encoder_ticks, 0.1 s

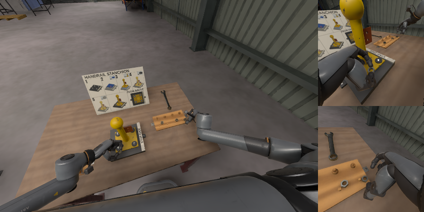R joints 10 69 -55 116 2 -55 125, 508 -275 893, 22 30 -93, 74 -67 -4, 27, tips 17 16 107, 27 76 109, 6 44 75, -13 40 66. L joints -20 79 -39 122 -22 5 100, 338 174 919, -8 -54 -84, -93 35 -14, 6, tips 17 -29 107, 25 -59 110, 6 -45 63, -13 -42 57. Torso joints 774. Base. Camera 126 -11 1525, 63 -9 -77, -14 -99 0
2167,2830,1424,3366,2076,1422,3470,27,17,16,107,27,76,109,6,44,75,-13,40,66,1821,2946,1599,3440,1795,2110,3188,6,17,-29,107,25,-59,110,6,-45,63,-13,-42,57,774,0,0,2048

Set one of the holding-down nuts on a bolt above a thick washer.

2168,2831,1424,3367,2078,1422,3469,27,17,16,107,26,77,109,6,44,74,-13,40,66,2009,3021,1498,3328,1779,2248,3288,0,18,-34,105,24,-52,106,6,-45,63,-13,-41,58,773,0,0,2048
